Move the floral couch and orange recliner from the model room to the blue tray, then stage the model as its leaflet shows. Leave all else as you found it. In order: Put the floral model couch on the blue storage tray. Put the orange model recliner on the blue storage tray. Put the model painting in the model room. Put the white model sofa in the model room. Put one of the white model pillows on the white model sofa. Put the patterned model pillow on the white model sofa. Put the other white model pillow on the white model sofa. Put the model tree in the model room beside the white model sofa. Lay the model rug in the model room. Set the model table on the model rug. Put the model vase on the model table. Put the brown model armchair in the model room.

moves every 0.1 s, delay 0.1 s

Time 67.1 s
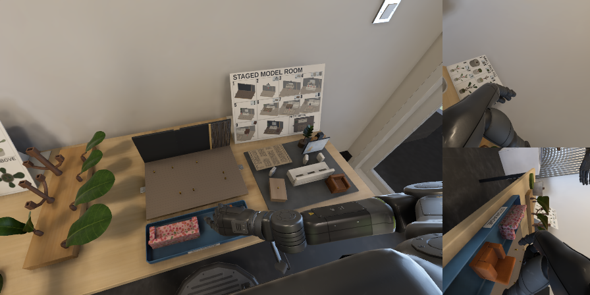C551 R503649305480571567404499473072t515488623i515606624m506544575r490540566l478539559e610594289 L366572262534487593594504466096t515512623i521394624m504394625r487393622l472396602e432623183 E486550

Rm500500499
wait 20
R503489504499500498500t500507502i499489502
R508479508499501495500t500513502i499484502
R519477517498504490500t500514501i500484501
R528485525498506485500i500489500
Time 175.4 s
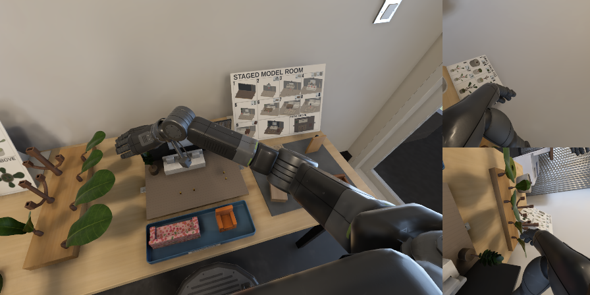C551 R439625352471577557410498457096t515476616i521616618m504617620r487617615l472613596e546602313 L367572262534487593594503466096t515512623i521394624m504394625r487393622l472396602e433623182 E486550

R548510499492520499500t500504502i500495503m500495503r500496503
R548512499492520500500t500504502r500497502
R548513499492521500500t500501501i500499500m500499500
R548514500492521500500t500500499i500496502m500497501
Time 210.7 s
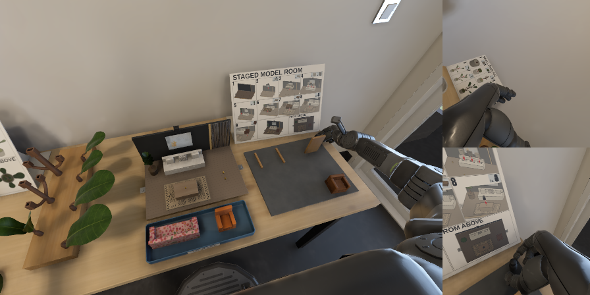C551 R608664399454582534559500580014t516526624i515567625m507543575r490541566l478539559e609591294 L366572262534487593594504466096t515512623i521394624m504394625r487393622l472396602e432623183 E486550

Rt499504500
hold
Rt499505500
hold
Rt498505500
Rt498505500
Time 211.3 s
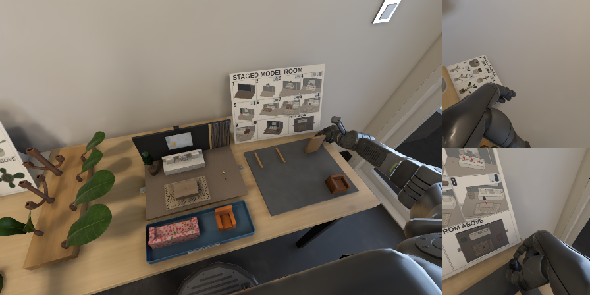C551 R608664399454582534559500580010t517531625i515568625m507544575r490541566l478539559e609591294 L366572262534487593594504466096t515512623i521394624m504394625r487393622l472396602e432623183 E486550

Rt498506499
Rt498504499
Rt498505498i500495499m500500499
Rt499506498i501493499m500500497r500500497l501500498
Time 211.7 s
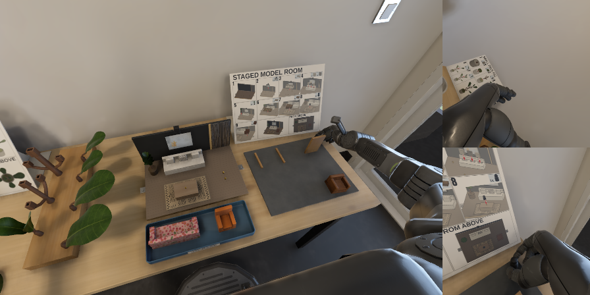C551 R608664399454582534559500580006t517535624i515568625m507544575r490541566l478539559e608591294 L366572262534487593594504466096t515512623i521394624m504394625r487393622l472396602e432623183 E486550

hold
Rm500500497r500500497l501500497
Rm500500497r500500497
Rm500500497l500500498
Rm500500497r500500497l500500498
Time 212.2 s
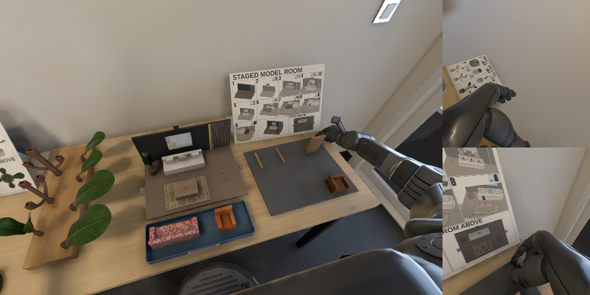C551 R608664399454582534560500580002t516538623i516566625m507544570r490541562l479540556e608591294 L366572262534487593594504466096t515512623i521394624m504394625r487393622l472396602e432623182 E486550

R498499501m500500497l500500498
R498489501
R497476501m500501498r499501499l500501499
R496459499500499500500t500504499i500494499m500501498r499501499l500501499
R490450496500497500500t500502499i500497499m500500499
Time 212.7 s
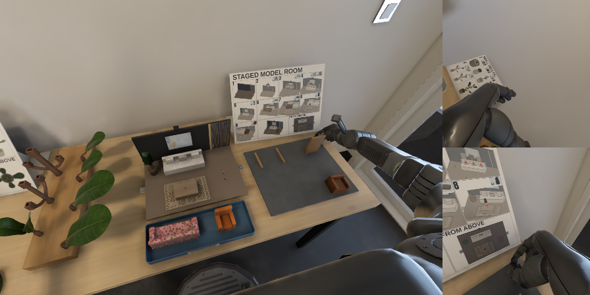C551 R608661399454582534559500580002t516538623i516566625m507544566r490541559l479540554e611588293 L366572262534487593594504466096t515512623i521394624m504394625r487393622l472396602e432623182 E486550

R479449491500494500500t500502500i500498500m500500501r500501500
R467455486500492500500t500503499i500498499l500500501
R456468481500489500500t500504499i500496499e517475486
R448481478500486500500t501505499l501500500
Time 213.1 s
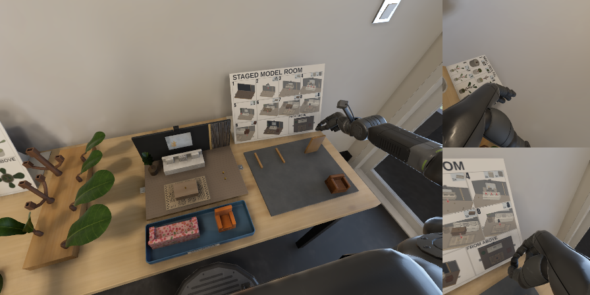C551 R599642395452582531553500585003t516537624i515566625m507544566r490542559l478541554e621575286 L366572262534487593594504466096t515512623i521394624m504394625r487393622l472396602e432623182 E486550

R444493476499485501500i501494499m500500499r500501499l501500499
R444501475499485501500t500506498m500500498r500501498l500501498
R444504475500485500500t500506498m500500497r500501498
R443504475500484500500t500507497i501493498r500501498l500501498
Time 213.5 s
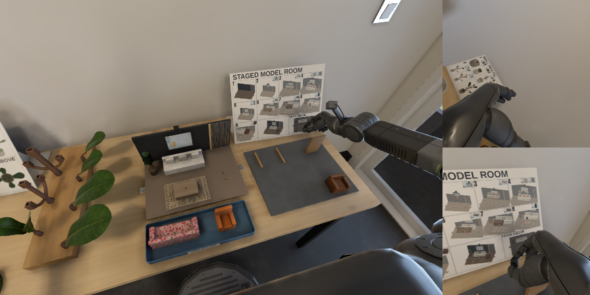C551 R582639387447582522539500592002t516538624i515565625m507544566r490542558l479541553e623573285 L366572262534487593594504466096t515512623i521394624m504394625r487393622l472396602e432623182 E486550

R444504476500485500500t501507498
R445504476499485501500t500504499i500495499
R443504476500485501500i500497499m500500501r500499501l501499501
R443504475500484500500t500503499m500500502r500499502l501499502
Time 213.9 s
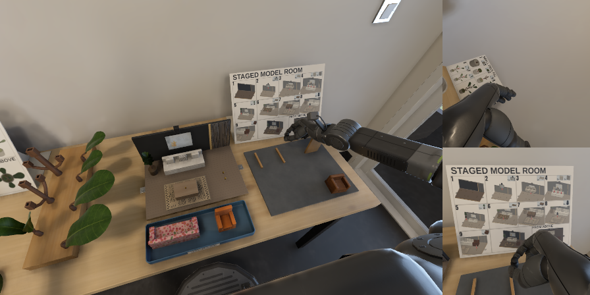C551 R559641376444582510518500598002t516537624i515565625m507544563r490543556l478542551e621576285 L366572262534487593594504466096t515512623i521394624m504394625r487393622l472396602e432623182 E486550

R443504475500485500500t501503499m500500503r500499503l501499503
R444504476499485500500m500500503
R443504476499485500500r500499502e487514512
R444504476500485500500e485514514
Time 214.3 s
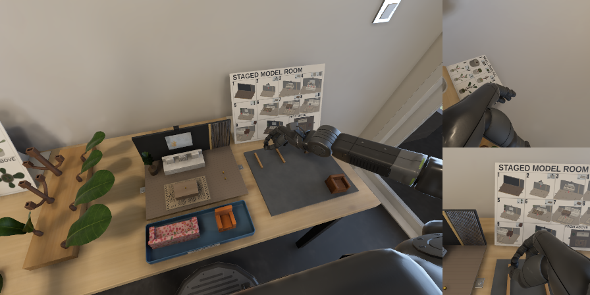C551 R540642367443582501501500600002t516537624i515566625m507544566r490542559l479541554e619581287 L366572262534487593594504466096t515512623i521394624m504394625r487393622l472396602e432623182 E486550

R443504475500485500500
R443504475500485501500
R444504476500485500500
R444504476500485500500
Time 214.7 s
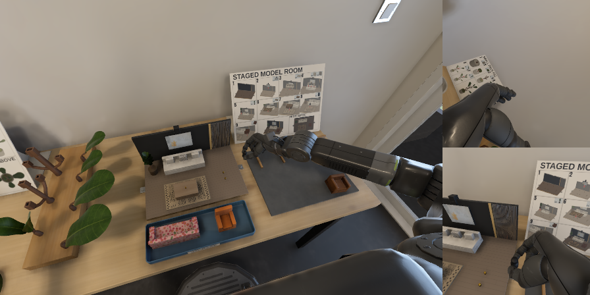C551 R519643357444582489482500598002t516537624i515566625m507544567r490541560l479541554e612587292 L366571262534487593594504466096t515512623i521394624m504394625r487393622l472396602e432623182 E486550

R444504476500485500500
R444504476500485500500
R445504476500486500500e467515519
R444504476500486500500
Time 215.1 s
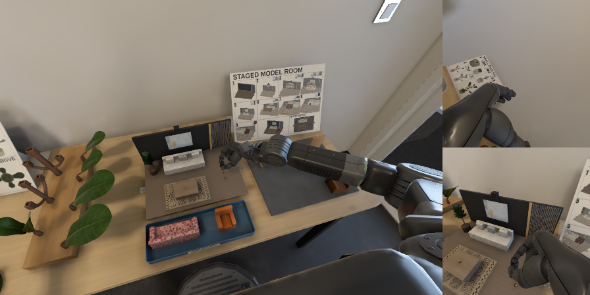C551 R499645347447582479463500593002t516537624i515566625m507544567r490541560l479541554e602594298 L366571262534487593594504466096t515512623i521394624m504394625r487393622l472396602e432623182 E486550

R446504477499486500500
R450504479499486500500
R456503482500488500500
R464505484500491500500
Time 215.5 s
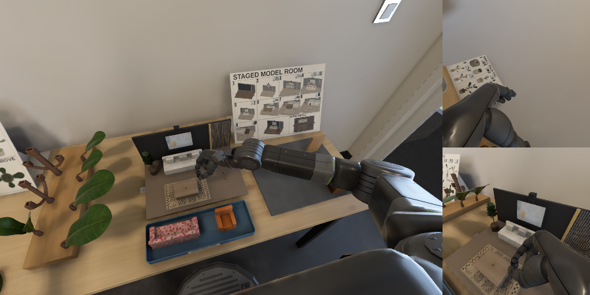C551 R479647338452582469446501584002t516537624i515566625m507544567r490541560l479541554e589599305 L367572262534487593594504466096t515512623i521394624m504394625r487393622l472396602e433623182 E486550

R476509489500494501500
R487513494500496501500
R496511499
R499505500
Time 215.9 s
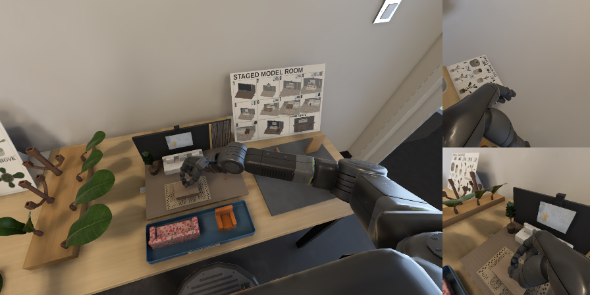C551 R468651332455582464438500579002t516537624i515566625m507544567r490541560l479541554e580602307 L367572262534487593594503466096t515512623i521394624m504394625r487393622l472396602e433623182 E486550

hold
hold
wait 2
R502500501
hold
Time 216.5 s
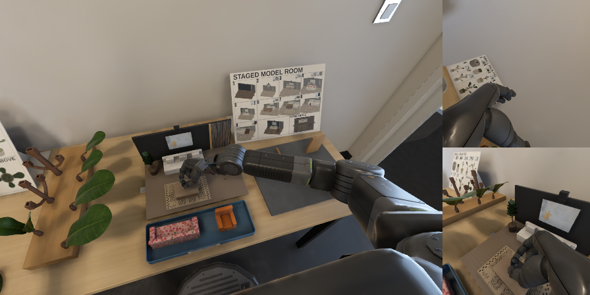C551 R468651332455582464438500578002t516537624i515566625m507544567r490541560l479541554e580602307 L367572262534487593594503466096t515512623i521394624m504394625r487393622l472396602e433623182 E486550

R502500501
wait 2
R501500500
R502500499499501499500t500504499i501498500m499500501
R503500498498501498500
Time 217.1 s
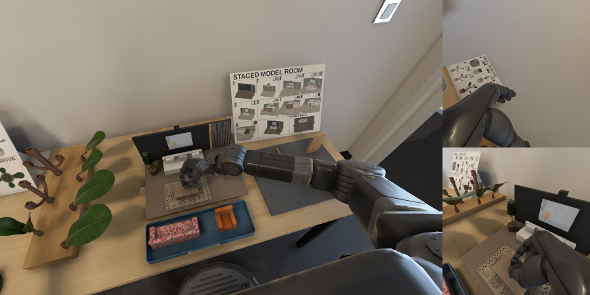C551 R468651332455582464438500579002t516537624i515566625m507544567r490541560l479541554e580602307 L367572262534487593594503466096t515512623i521394624m504394625r487393622l472396602e433623182 E486550

R503499498498501497500
R502500498
R501502499
R500504500
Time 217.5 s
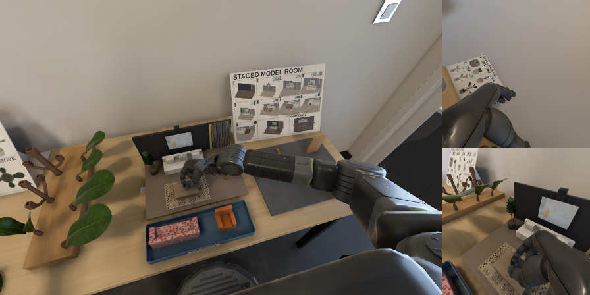C551 R469652331457582463439503579002t516538624i516567625m506544568r490541560l479541554e580602307 L367572262534487593594503466096t515512623i521394624m504394625r487393622l472396602e433623182 E486550

R500505501
R500505501
R501505500
R501505500
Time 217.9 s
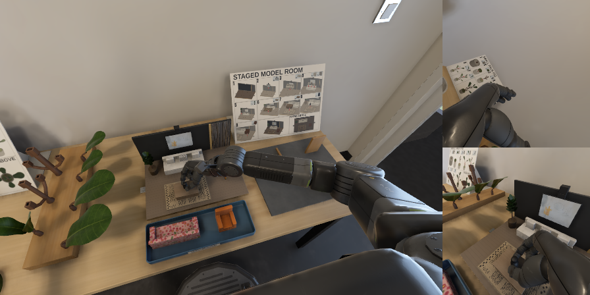C551 R469653331457582463439503579002t516538624i516567625m506544568r490541560l479541554e580603307 L367572262534487593594503466096t515512623i521394624m504394625r487393622l472396602e433623182 E486550

R500505501
R500504501
hold
R501500501t501505498i500496499
